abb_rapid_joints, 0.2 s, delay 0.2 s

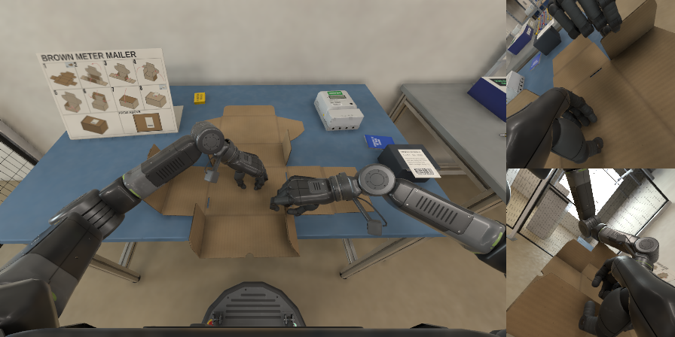R joints 35 58 -53 121 115 -44 -61, 308 -73 934, -1 51 -86, -1 86 51, 12, tips 16 29 104, 17 70 108, 6 43 74, -10 41 66, -21 40 59. L joints 52 25 -57 95 75 -73 -35, 426 9 877, 0 0 -100, -1 100 0, 25, tips 15 -26 124, 21 -65 125, 4 -68 125, -12 -69 122, -27 -71 109. Torso joints 316. Base. Head 0 50. Camera 77 -1 1401, 63 0 -78, 0 -100 0
T_ROB_R: MoveAbsJ [35.4,58.1,-52.8,121.1,114.9,-44.3,-61.3], vmax, fine, tool0;
T_ROB_R: g_MoveTo 12.4;
T_ROB_R: Set_thumb [16.3,29.4,104.3];
T_ROB_R: Set_index [17.0,70.2,107.6];
T_ROB_R: Set_middle [6.2,43.3,73.9];
T_ROB_R: Set_ring [-9.6,40.6,65.9];
T_ROB_R: Set_little [-21.1,39.5,59.1];
T_ROB_L: MoveAbsJ [51.6,25.0,-56.9,95.2,75.2,-73.4,-34.7], vmax, fine, tool0;
T_ROB_L: g_MoveTo 25.3;
T_ROB_L: Set_thumb [14.9,-26.2,124.2];
T_ROB_L: Set_index [20.7,-65.3,124.9];
T_ROB_L: Set_middle [3.8,-67.7,125.1];
T_ROB_L: Set_ring [-12.0,-69.3,121.7];
T_ROB_L: Set_little [-27.5,-70.8,109.4];
Set_torso [315.6];
Set_base [0.0,0.0,0.0];
Set_head [0.1,49.9];

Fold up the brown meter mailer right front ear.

T_ROB_R: MoveAbsJ [32.8,50.0,-58.4,115.3,110.0,-39.9,-65.3], vmax, fine, tool0;
T_ROB_R: g_MoveTo 17.7;
T_ROB_R: Set_thumb [17.2,23.8,107.0];
T_ROB_R: Set_middle [6.2,43.3,73.8];
T_ROB_R: Set_ring [-9.6,40.6,65.2];
T_ROB_R: Set_little [-20.8,39.5,58.6];
T_ROB_L: MoveAbsJ [50.4,25.2,-57.2,94.4,75.1,-72.3,-35.9], vmax, fine, tool0;
T_ROB_L: g_MoveTo 26.5;
T_ROB_L: Set_thumb [15.4,-26.3,124.7];
T_ROB_L: Set_index [20.8,-67.4,125.4];
T_ROB_L: Set_middle [3.7,-68.2,125.6];
T_ROB_L: Set_ring [-12.0,-69.5,121.7];
T_ROB_L: Set_little [-27.4,-70.7,109.4];
Set_torso [314.7];
Set_base [0.0,-0.1,0.0];
